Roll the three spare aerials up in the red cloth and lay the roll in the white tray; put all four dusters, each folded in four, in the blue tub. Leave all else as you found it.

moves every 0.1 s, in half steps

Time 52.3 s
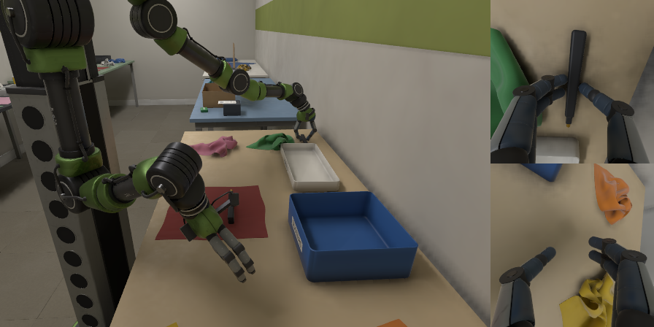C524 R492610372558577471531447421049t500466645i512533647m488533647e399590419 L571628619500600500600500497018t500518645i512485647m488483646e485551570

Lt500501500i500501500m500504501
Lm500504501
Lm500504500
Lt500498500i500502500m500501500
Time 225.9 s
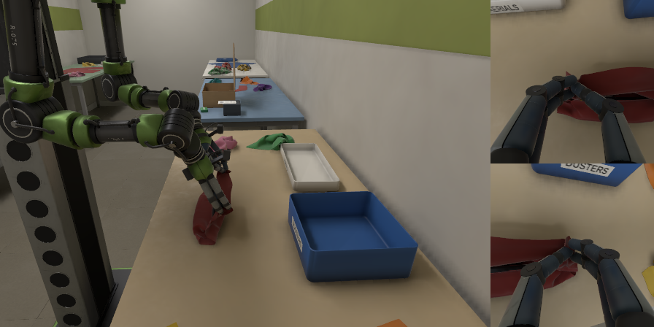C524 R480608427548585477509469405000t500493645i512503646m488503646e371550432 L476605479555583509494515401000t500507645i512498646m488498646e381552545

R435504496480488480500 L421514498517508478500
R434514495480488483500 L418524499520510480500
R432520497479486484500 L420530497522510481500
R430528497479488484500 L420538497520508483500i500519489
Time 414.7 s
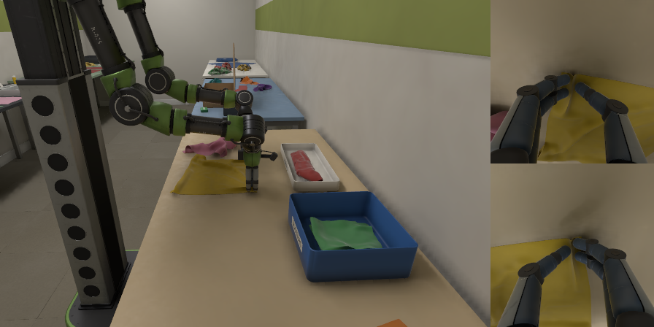C524 R502628492500600500499500400003t500490646i512509646m488510646e419550465 L499628553500600500517500401006t500512646i512489646m488489646e412550572

Rt500506499i500496500m500496500 L498504493t500494500i500505500m500505500
R496504505t500505500i500496500m500496500 Lt500495500i500504500
Rt500505500i500496500m500496500 Lt500494499i500505500m500504500
Rt500500499i500495500m500496500 Lt500499499i500505500m500505500
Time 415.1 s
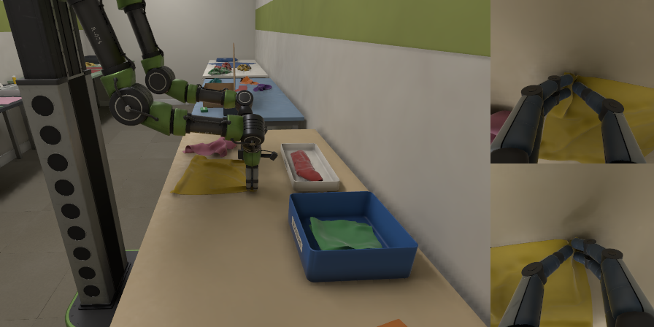C524 R502628492501600500499500400000t500493646i512507647m488508647e419550465 L499628552500600500517500401000t500509646i512493647m488492647e412550572

Rt500500499i500499500m500495500 Lt500499499i500506500
Rm500494500 Li500506499m500501499
Rm500494500 Lt500492497i500505498m500504498
Rt500506497i500496498m500497498 Lt500481491i500512494m500512494
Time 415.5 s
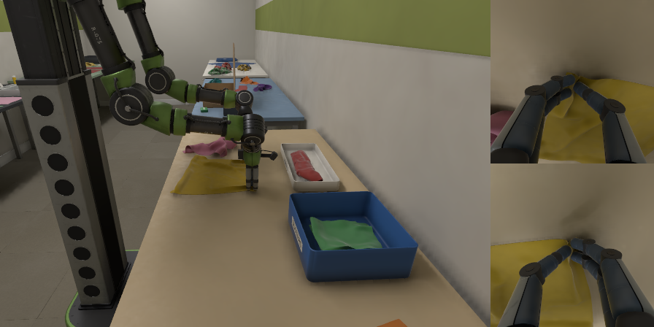C524 R502628492500600500499500400000t500490646i512506647m488504647e419550465 L499628552501600500517500401000t500510646i512495647m488493647e412550572

Rt500517492i500487494m500489494 Lt500473484i500519489m500520490
Rt500526485i500480490m500482490 Lt500471482i500521487m500522488
Rt500528483i500479489m500479489 Li500521488
Lm500520489
Rm500480489
R497500498 L497498500
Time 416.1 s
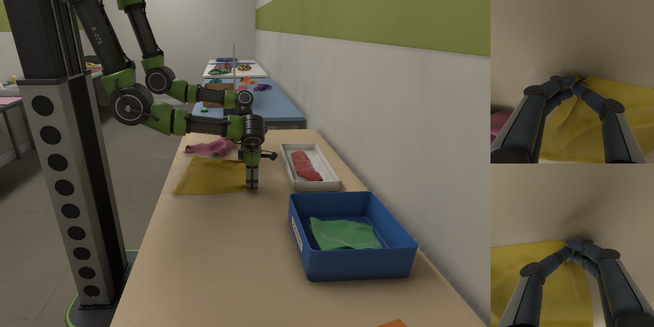C524 R502628493500600500499500400000t500492645i512503645m488503646e419550465 L499628552500600500517500401000t500508645i512496646m488495646e412550572

R497490498 L497490500
R497478498498500499500 L497478500501502498500
R498462499500500497500 L498462499501502496500
R497446500499498494500 L498448499501504496500
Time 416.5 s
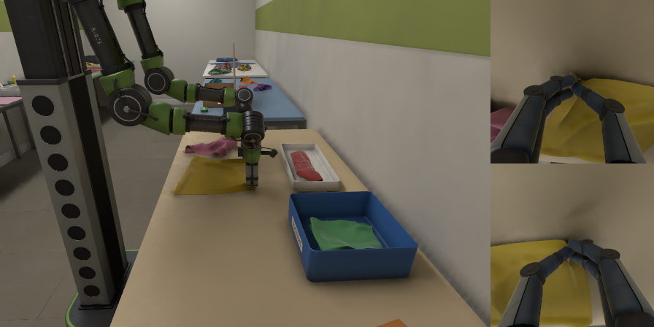C524 R502624492501600500499500400000t500493645i512503645m488503646e417550465 L499624552501600500516500401000t500508645i512496646m488495646e411551572

R498432499500498493500 L501432498500504493500
R501420498500498490500 L504420498500506493500
R507412498500498490500 L507410498500506490500
R513406500500498487500 L514404498501506488500
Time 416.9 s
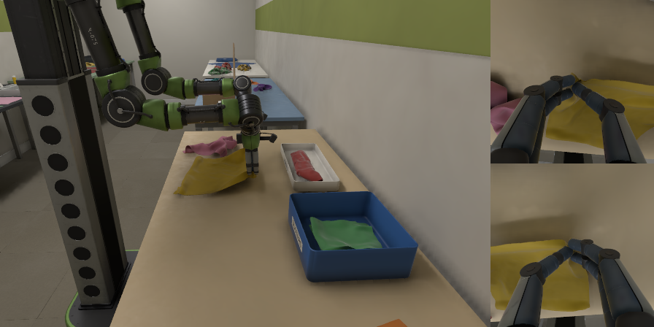C524 R503611492507600500501500400000t500493645i512503645m488503646e414551465 L500611552506600500513499401000t500508645i512496646m488495646e408551572

R517404500501496486500 L518402499501504486500
R520402500501496486500 L521402498502504484500
R523402500499496484500 L523402500502506484500
R524402498500498483500 L524404498502506484500
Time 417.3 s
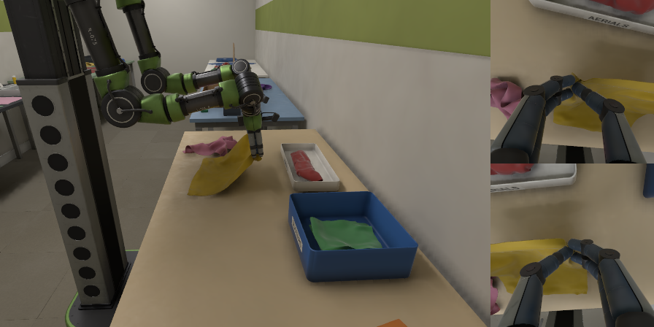C524 R507595492515599500503500400000t500493645i512503645m488503646e413551464 L504595552515599501510499400000t500508645i512496646m488495646e408551572

R524402498500498483500 L526402499502506484500
R524402498500498483500 L524404498500506483500
R527402500500498483500 L526404499502504481500
R530404500500498483500 L528406499502504481500
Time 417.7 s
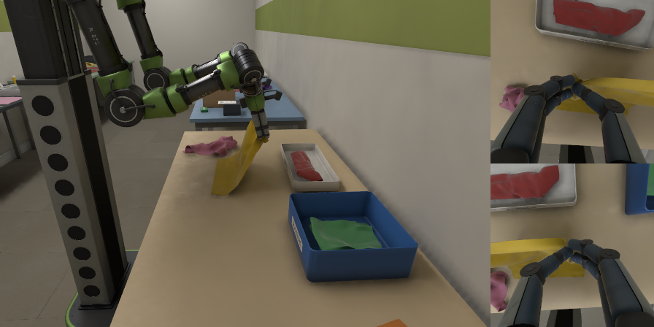C524 R512579492525597501504500400000t500493645i512502645m488503646e415551465 L509579551525597501507499400000t500507645i512496646m488495646e411551572

R533406500502498481500 L533406500502504481500
R536408499500500480500 L537406500502502481500
R537408500500500480500 L537408500502502481500
R537412500500500480500 L537410500502502481500
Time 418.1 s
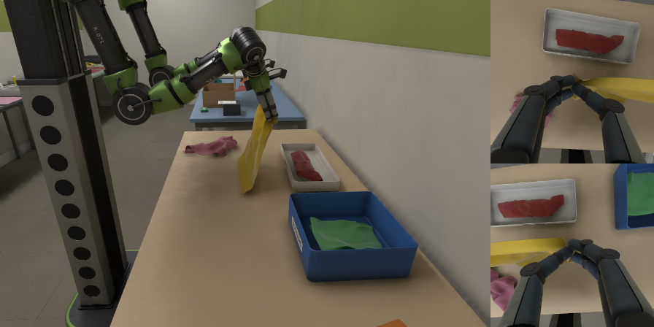C524 R518564492535594501504500400000t500493645i512502645m488503646e420549465 L515564551535594501505500400000t500507645i512496646m488495646e416549572

R534418501502500481500 L534418501502502481500
R530428500500500483500 L530426500500500483500
R526438499501500486500 L526438499501500486500
R520448500500500487500 L520450500501500488500
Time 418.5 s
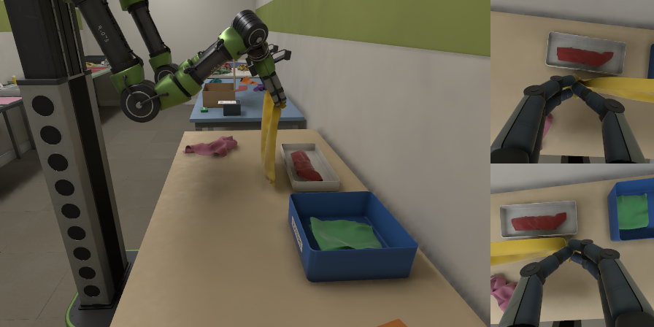C524 R524553492544590502504500400000t500493645i512502645m488503646e426548466 L521552551544590502505500400000t500507645i512496646m488495646e422548571

R516460499 L516462499502502491500
R510472500500500493500 L510472500500502493500
R504484501
L500492500500500497500
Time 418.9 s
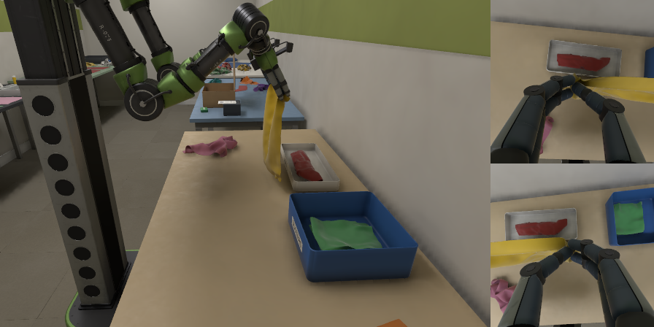C524 R526548492547588502504500400000t500493645i512502645m488503646e428547466 L523548551547588502504500400000t500507645i512496646m488495646e424547571

hold
hold
hold
hold
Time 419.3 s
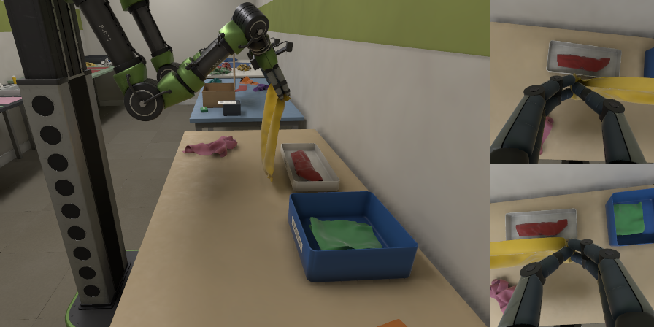C524 R526548492547588502504500400000t500493645i512502645m488503646e428547466 L523548551547588502504500400000t500507645i512496646m488495646e424547571

hold
hold
hold
hold
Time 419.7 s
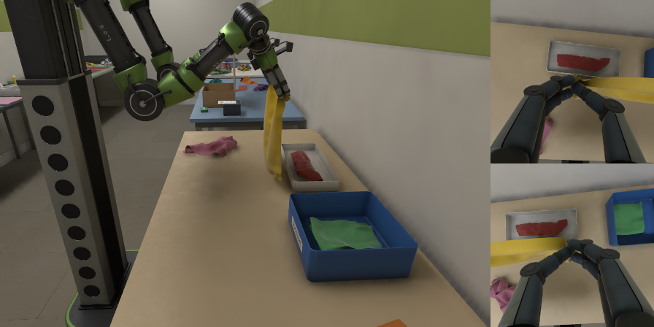C524 R526548492547588502504500400000t500493645i512502645m488503646e428547466 L523548551547588502504500400000t500507645i512496646m488495646e424547571

hold
hold
hold
hold
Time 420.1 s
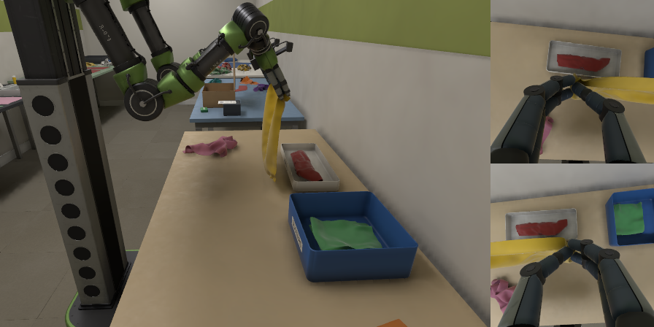C524 R526548492547588502504500400000t500493645i512502645m488503646e428547466 L523548551547588502504500400000t500507645i512496646m488495646e424547571

hold
hold
hold
hold
